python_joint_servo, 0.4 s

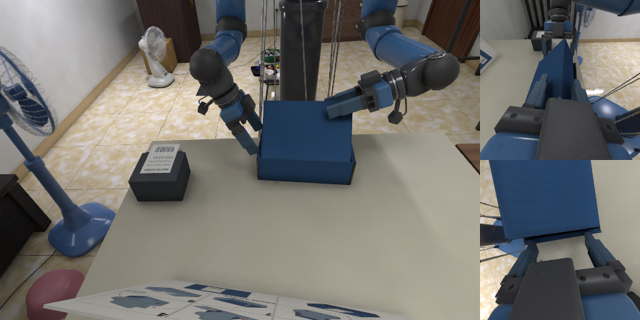R joints -3 6 94 28 -99 -84, 468 -91 882, -2 46 -89, 100 4 0, 94. L joints 14 -1 97 69 -99 -98, 439 95 965, 10 -93 -36, -98 -4 -18, 49. Torso joints 750. Base. Camera 1053 27 1323, -73 -21 -65, -20 98 -8
right.servo_j([-0.055, 0.108, 1.646, 0.486, -1.728, -1.471])
right.gripper.move(0.094)
left.servo_j([0.249, -0.023, 1.691, 1.210, -1.735, -1.716])
left.gripper.move(0.049)
torso.move(0.750)
base.move(0.000, 0.000, 0.000)

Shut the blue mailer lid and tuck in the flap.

right.servo_j([-0.063, 0.103, 1.633, 0.471, -1.705, -1.468])
left.servo_j([0.273, -0.124, 1.680, 1.231, -1.615, -2.093])
